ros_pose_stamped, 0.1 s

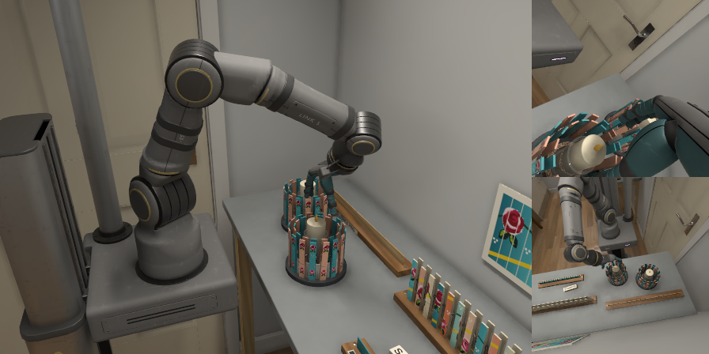R 387 -13 188, 0 0 -100, -18 98 0, 81, tips 13 -9 104, 18 86 105, 3 88 105. Base. Camera 38 -751 634, 27 86 -43, 95 -30 -2
pose: {position: {x: 0.3874, y: -0.0135, z: 0.1882}, orientation: {x: -0.089, y: 0.996, z: 0.001, w: 0.002}}
gripper: {position: 0.0806}
thumb: {thumb_x: 0.0128, thumb_y: -0.0094, thumb_z: 0.1035}
index: {index_x: 0.0177, index_y: 0.0859, index_z: 0.1052}
middle: {middle_x: 0.0035, middle_y: 0.0884, middle_z: 0.1054}
base: {forward: 0.0000, left: 0.0000, turn_left: 0.000}

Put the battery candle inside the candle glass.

pose: {position: {x: 0.3984, y: -0.0631, z: 0.2240}, orientation: {x: -0.089, y: 0.996, z: 0.001, w: 0.001}}
thumb: {thumb_x: 0.0128, thumb_y: -0.0102, thumb_z: 0.1032}
index: {index_x: 0.0176, index_y: 0.0896, index_z: 0.1047}
middle: {middle_x: 0.0036, middle_y: 0.0894, middle_z: 0.1053}
base: {forward: -0.0002, left: 0.0000, turn_left: 0.000}
